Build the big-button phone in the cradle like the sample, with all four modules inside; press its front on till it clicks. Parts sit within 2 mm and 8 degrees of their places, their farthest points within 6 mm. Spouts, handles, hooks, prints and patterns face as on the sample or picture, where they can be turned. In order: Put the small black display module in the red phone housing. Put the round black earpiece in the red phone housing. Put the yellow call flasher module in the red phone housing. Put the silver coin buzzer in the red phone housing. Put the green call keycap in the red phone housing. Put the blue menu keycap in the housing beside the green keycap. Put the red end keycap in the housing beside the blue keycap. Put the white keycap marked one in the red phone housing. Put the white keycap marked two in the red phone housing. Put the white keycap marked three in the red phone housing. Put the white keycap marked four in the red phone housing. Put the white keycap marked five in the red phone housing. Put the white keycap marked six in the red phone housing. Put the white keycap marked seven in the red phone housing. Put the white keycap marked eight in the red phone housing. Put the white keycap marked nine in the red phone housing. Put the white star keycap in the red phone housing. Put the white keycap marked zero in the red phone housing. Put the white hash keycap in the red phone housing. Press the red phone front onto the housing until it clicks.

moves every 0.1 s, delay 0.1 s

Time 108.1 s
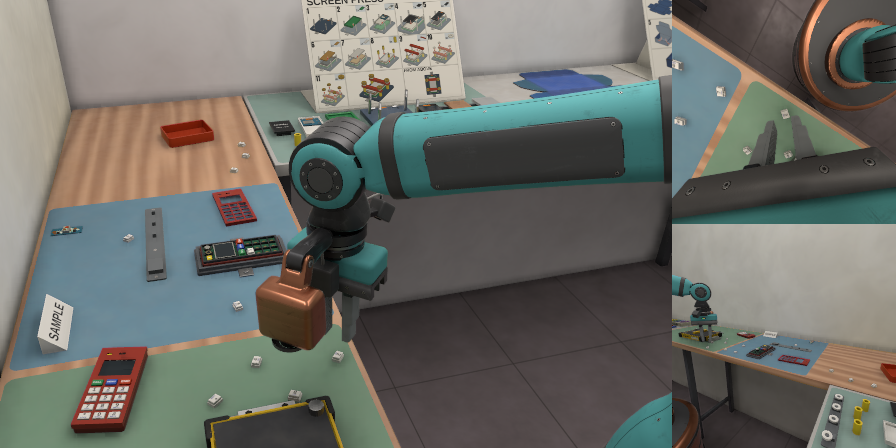C529 R499629406500600500590500456022

R501505499500497500500
R501500500
hold
hold
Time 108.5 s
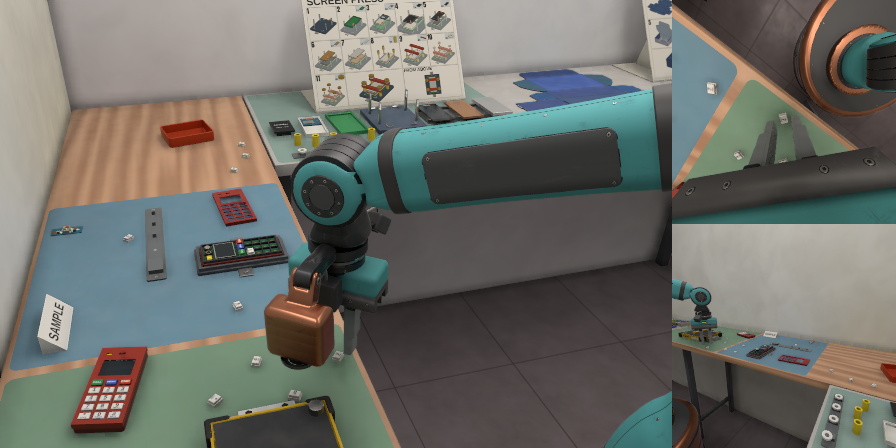C529 R499631406500600500592500460022

hold
hold
R500499501
hold
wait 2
